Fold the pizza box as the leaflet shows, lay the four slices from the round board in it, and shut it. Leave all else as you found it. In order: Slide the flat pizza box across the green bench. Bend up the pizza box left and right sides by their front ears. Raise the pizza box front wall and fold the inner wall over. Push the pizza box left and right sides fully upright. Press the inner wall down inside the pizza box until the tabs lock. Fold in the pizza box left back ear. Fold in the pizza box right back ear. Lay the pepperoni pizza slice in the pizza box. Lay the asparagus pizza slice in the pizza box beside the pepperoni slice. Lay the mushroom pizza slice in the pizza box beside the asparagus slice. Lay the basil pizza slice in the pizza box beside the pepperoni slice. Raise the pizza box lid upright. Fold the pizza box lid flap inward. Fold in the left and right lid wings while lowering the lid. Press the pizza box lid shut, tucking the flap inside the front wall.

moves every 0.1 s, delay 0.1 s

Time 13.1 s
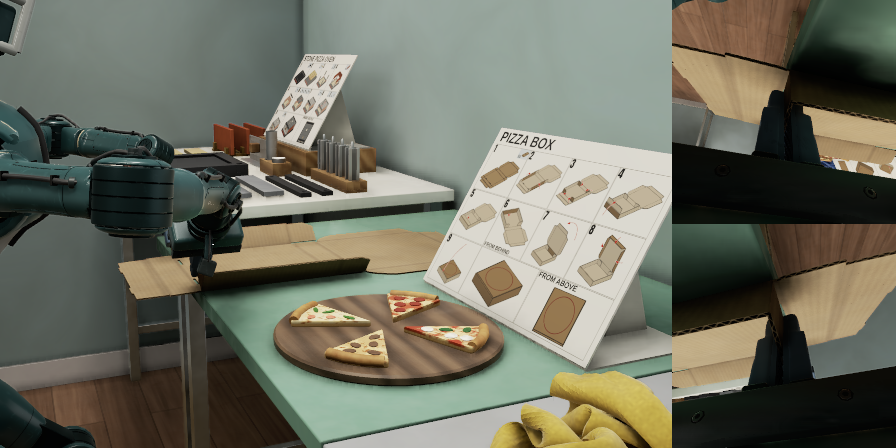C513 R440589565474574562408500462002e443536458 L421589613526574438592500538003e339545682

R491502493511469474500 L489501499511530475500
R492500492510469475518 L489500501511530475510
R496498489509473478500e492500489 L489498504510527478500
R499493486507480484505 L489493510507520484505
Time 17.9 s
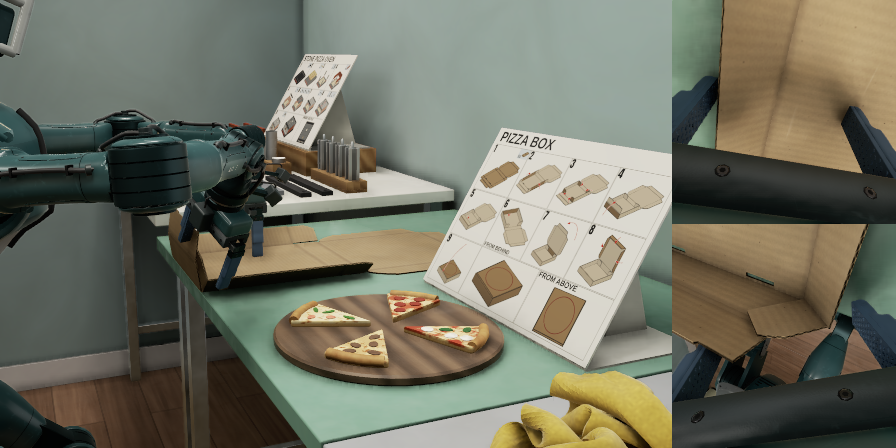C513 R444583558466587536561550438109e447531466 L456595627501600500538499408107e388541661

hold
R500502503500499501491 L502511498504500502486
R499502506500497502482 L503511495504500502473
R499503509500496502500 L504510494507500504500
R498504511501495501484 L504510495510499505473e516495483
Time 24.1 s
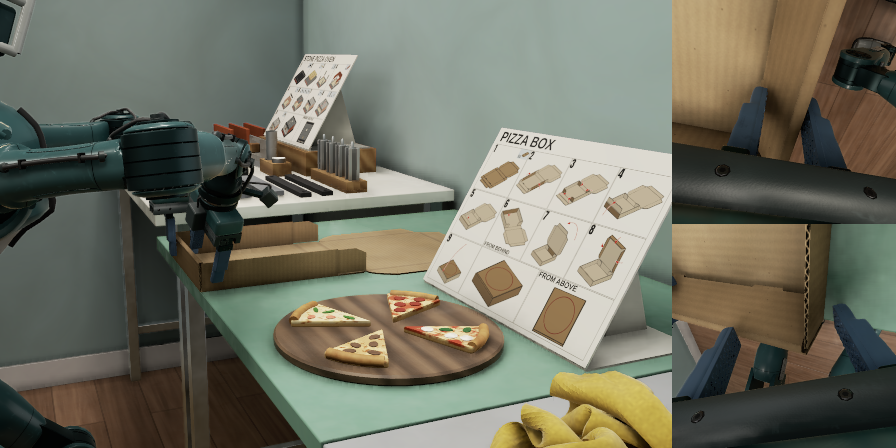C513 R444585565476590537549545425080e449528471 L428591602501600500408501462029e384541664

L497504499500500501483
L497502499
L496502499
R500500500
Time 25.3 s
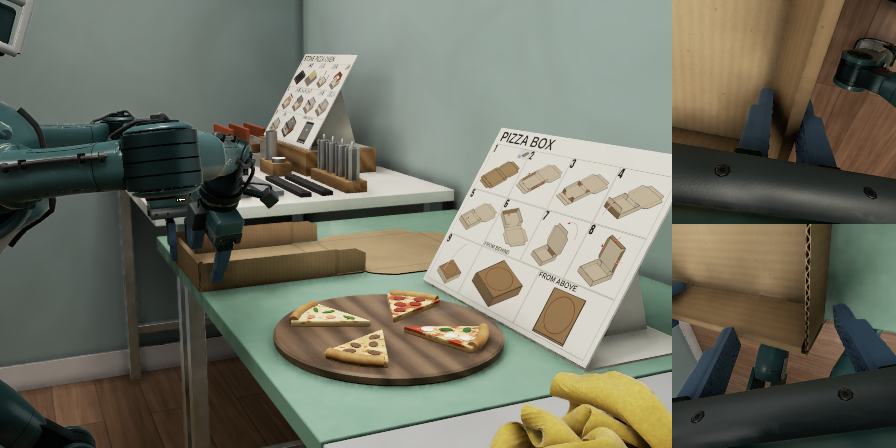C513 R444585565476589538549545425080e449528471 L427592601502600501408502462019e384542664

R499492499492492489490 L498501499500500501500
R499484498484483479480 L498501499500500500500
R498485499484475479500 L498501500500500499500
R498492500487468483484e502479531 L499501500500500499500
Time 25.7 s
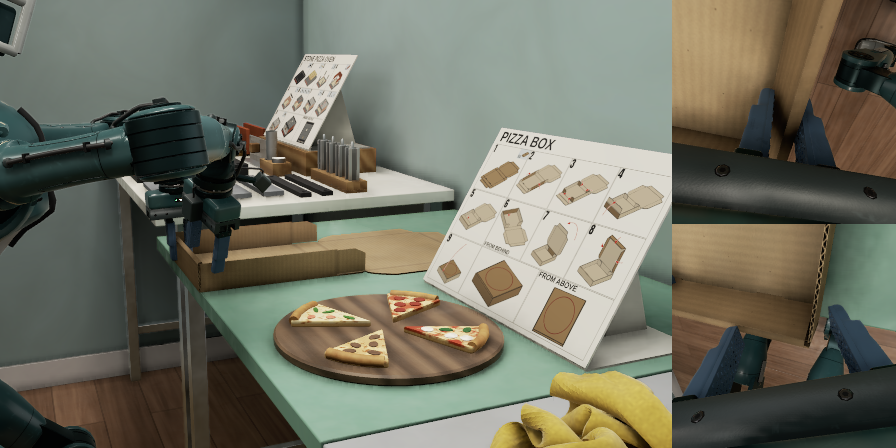C513 R444581565486596524564527428069e450521477 L427592601503600501408503462018e384542664

R497497503491459488500e502488527
R496499506494452492493 L500501500500500500490
R496500507496449494500
R495501507496450495492e502500517
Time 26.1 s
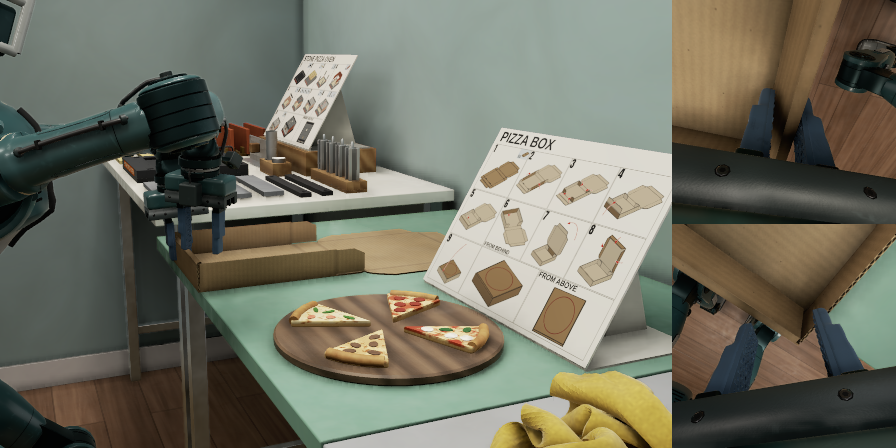C513 R443579566498600505597503476046e451516489 L427592601504600501408504462017e384542664

R496501506497461497500
R498503505498474498495
R499515502499486498500
R499526500
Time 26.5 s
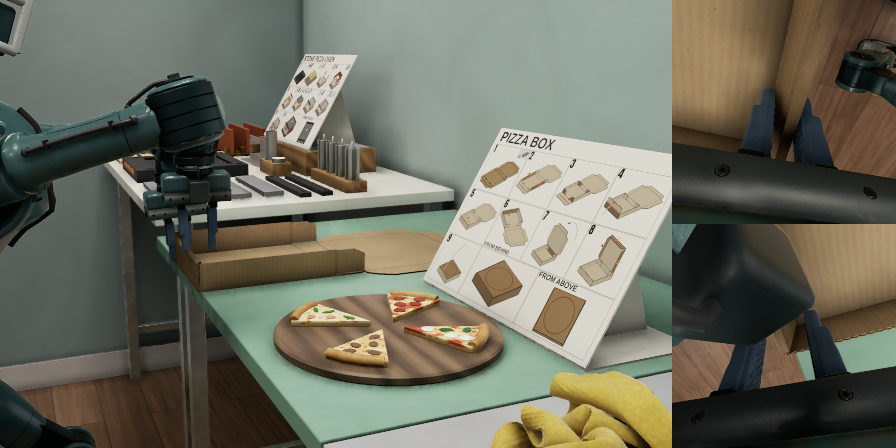C513 R441580568502600500594498534033e452517495 L426592601504600502408504462016e384542664

R500530499501500499500
R500527500501501499486
R498517499e501505502
R497506499500500500483e500499501
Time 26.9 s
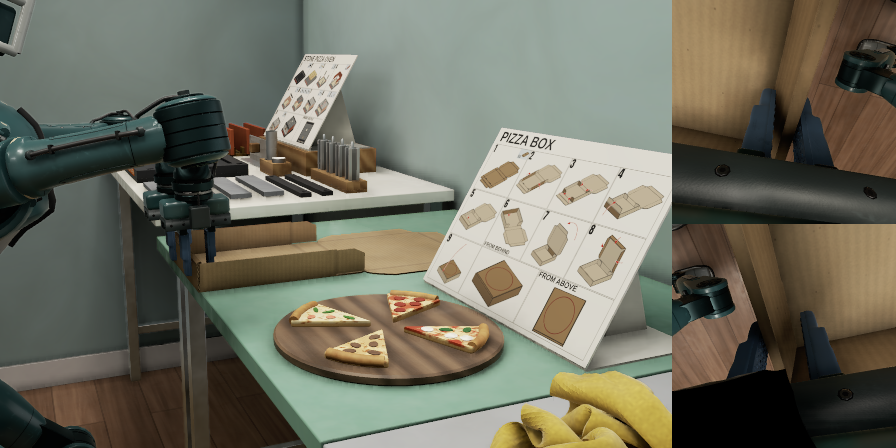C513 R441591568504600501593496538025e454523496 L426592601504600502408504462016e384542664

R498501500 L500501500
R499500500501500500492
R499500500501500500493 L500501500500500500494
R499500500500500500494 L500501500500500500494
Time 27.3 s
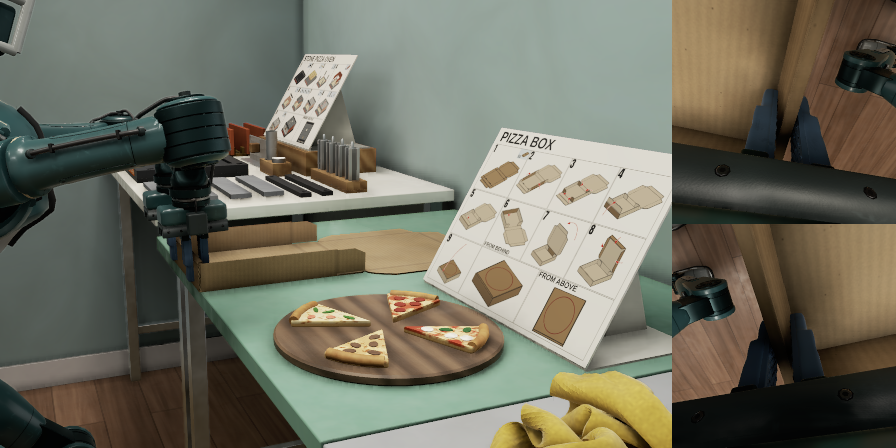C513 R440593568504600501592496538012e454522496 L426592601504600502408504462012e384541664

R499500500500500500495 L500500500500500500495
R500500500500500500495 L500500500500500500495
R500500500500500500495 L500500500500500500495
hold
hold
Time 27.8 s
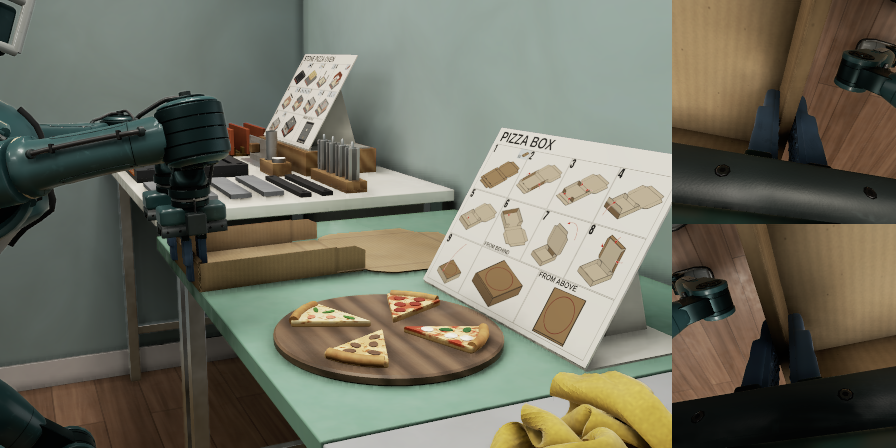C513 R440593568504600501592496538009e454522496 L426592601503600501408504462009e384541664

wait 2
R502500501500500501500 L502500501500500500500
R504500502 L504500501500500501500
R504500502499500501500 L505500502499500501500
R503500502499500502514 L504500502499500501500
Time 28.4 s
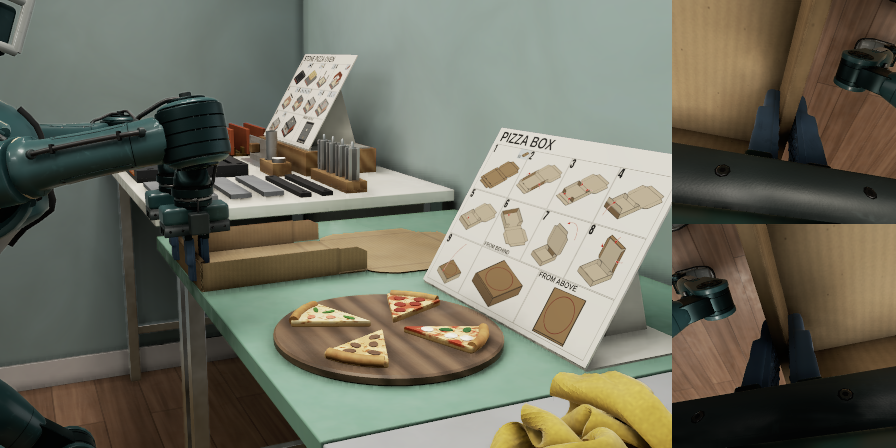C513 R441593568503600501592497538009e454523497 L427592601502600501408503462009e384542664

R502500502 L503500501
hold
hold
R500498500
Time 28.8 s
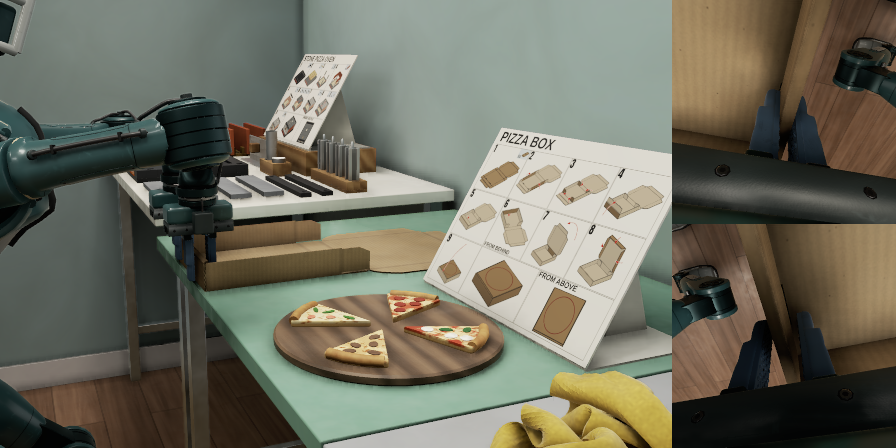C513 R442593569501600500592499538023e454523497 L428592602501600500408501462008e385542664

R500486500
R500473500
R500470500500501501500
R500475500500505501488
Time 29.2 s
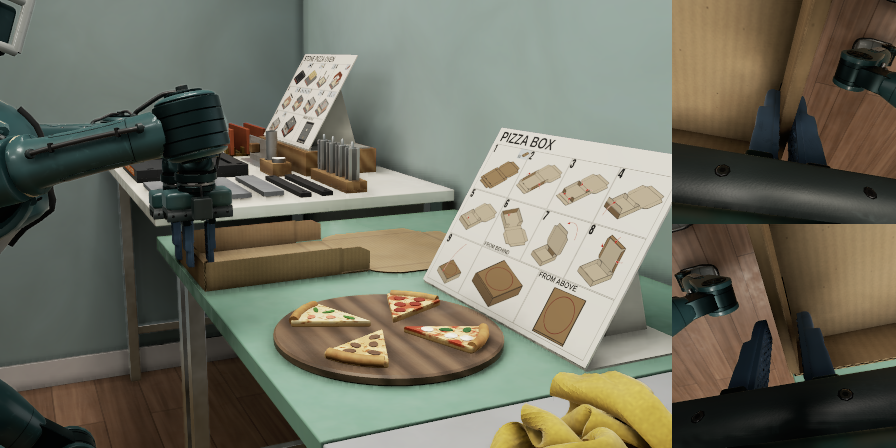C513 R441585569501600500593499538023e453520496 L428592601501600500408501462008e385542664

R501485501500523500500e496487501
R501494502500540500489e496488503
R500501503500538500500e498493504
R500504502500528500500
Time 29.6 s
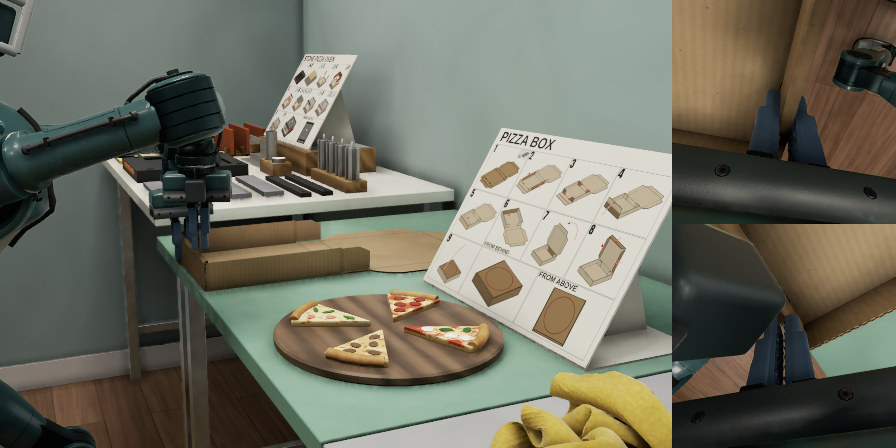C513 R442579570501600500600499499004e452515496 L428592601501600500408501462008e385542664

R500510501500515500500
R500516500500505500500 L500500500500500500508
R500518500
R499521500
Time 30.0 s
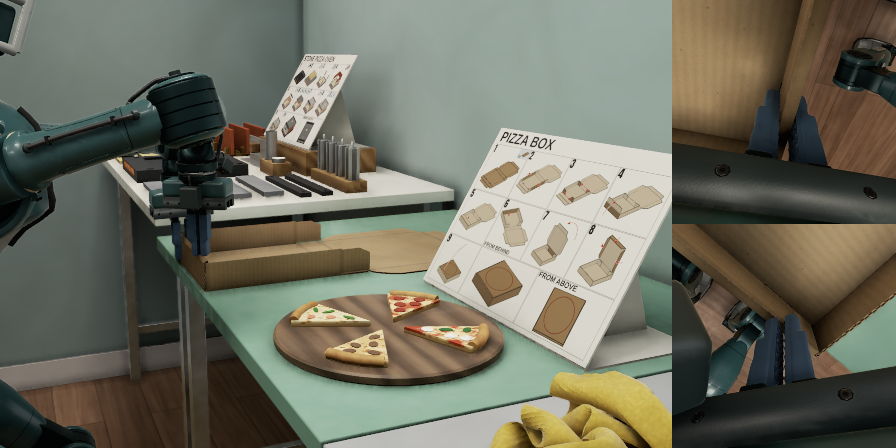C513 R442582570501600500598499479004e452516497 L428592602501600500408501462009e385542664

R499522499
R499523499
hold
hold
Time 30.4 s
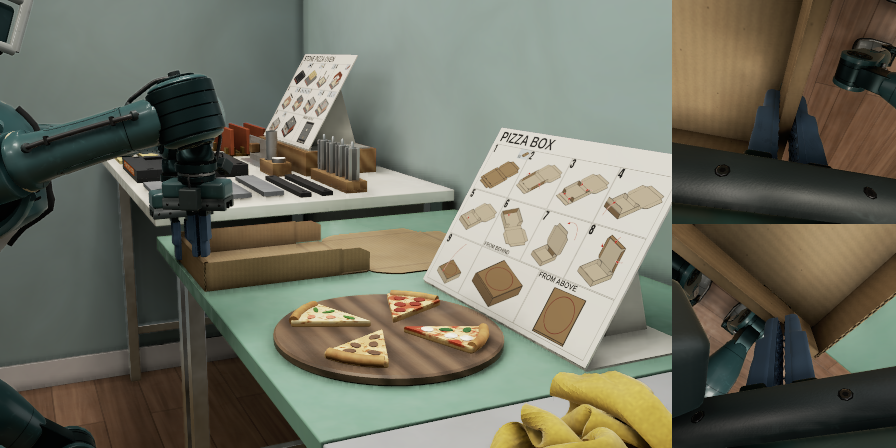C513 R442583570502600501598498479004e452516497 L428592602501600500408501462009e385542664

hold
hold
L501501501
hold
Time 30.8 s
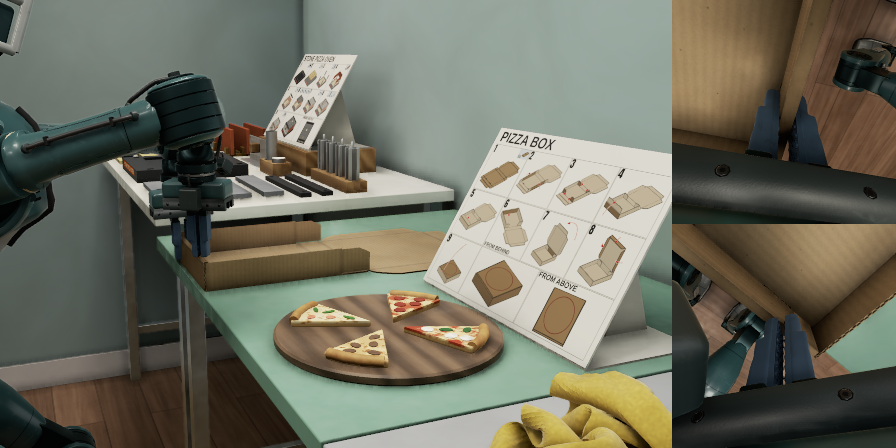C513 R442583570502600501598498479004e452516497 L428593601501600500408501462009e385542664

hold
hold
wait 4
R499522499 L502501501500500500512
R499516499
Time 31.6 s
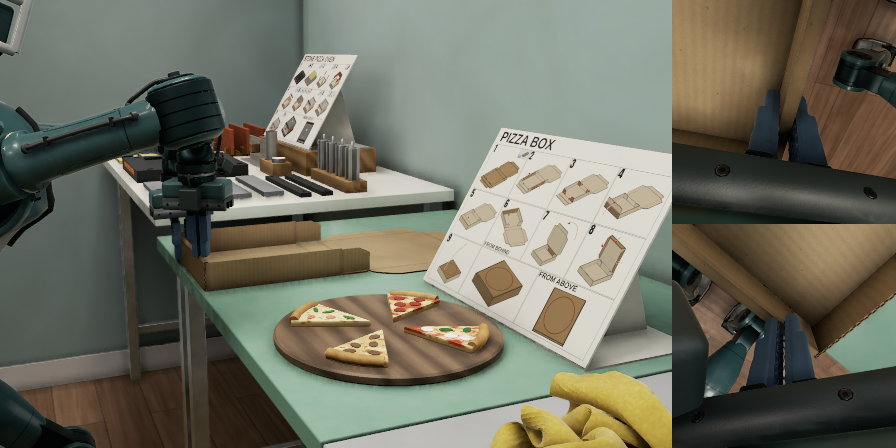C513 R442583570502600501598498479004e452516497 L428593602501600500408501462009e384542664

R499509499 L501500500500500500514
R499500499 L500492500
R500492499500500501505 L500481499
R506486499501505500500 L500471499
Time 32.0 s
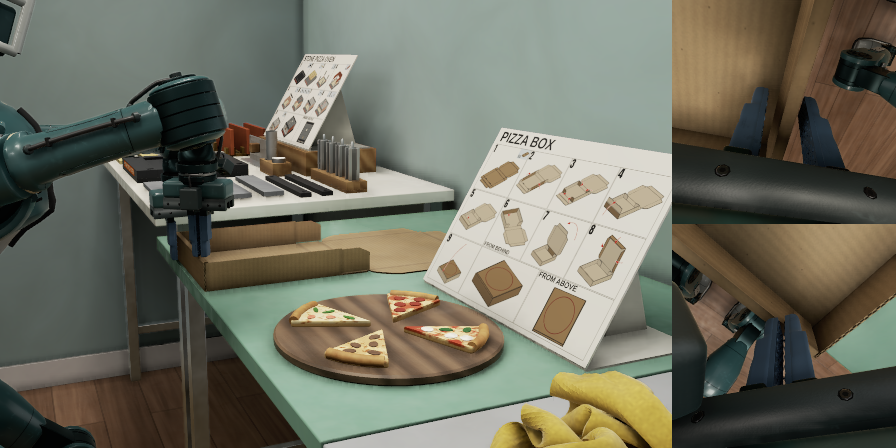C513 R442583570501600500598499479004e452516497 L428591602501600500408501462027e384541664

R514485498501512498508 L502466501500498500496
R526488497502522497500 L507474507500491499500
R536491496503530496504e497493491 L513485515500482497494
R541495500503530496500e498495496 L523491528500469494500
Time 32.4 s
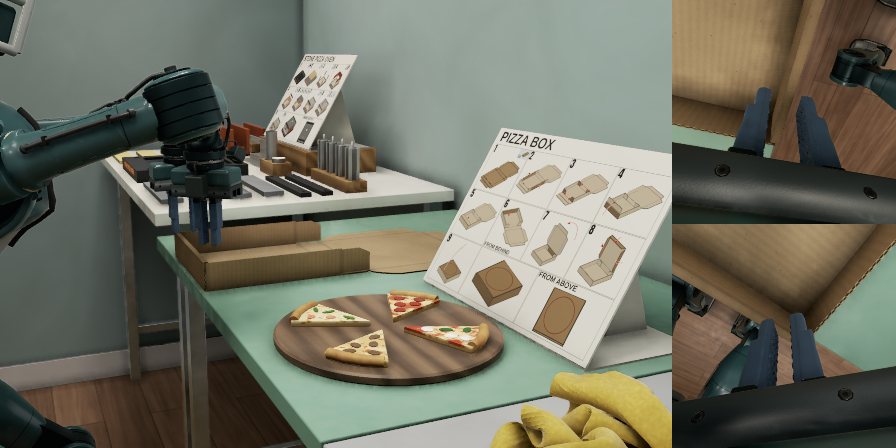C513 R448577569503600501592497461012e451514494 L429579603502600500410502456023e385535664

R542499506504526496506e500499502 L533494538500458491494
R548504511505526495500 L540496544500453490500
R554506514506527495500 L545498544499455489497
R554508515506524495500 L550501543498460489500e504500497
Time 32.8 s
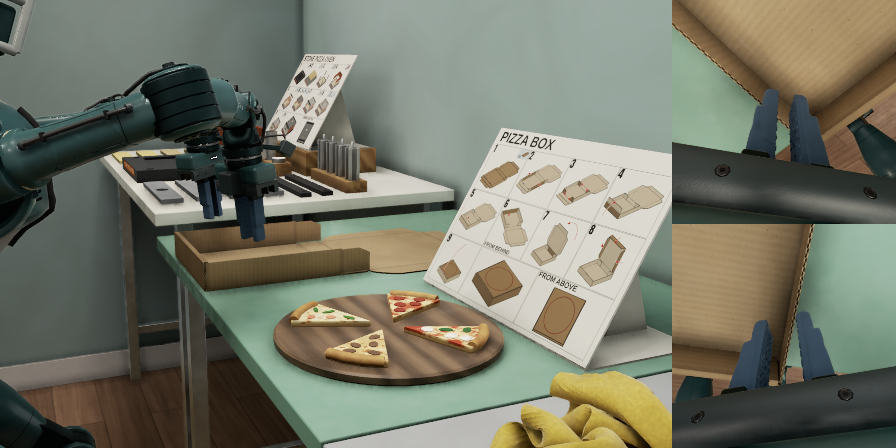C513 R467576571511599505567496426022e451514495 L443575618512599504450509414012e381534666

R547509514505520495500 L554503541497465489500e510499492
R532510510504514497500 L556504539497468489500
R517512506502507498500 L557506537496470489500
R507518503 L554509534496474490500
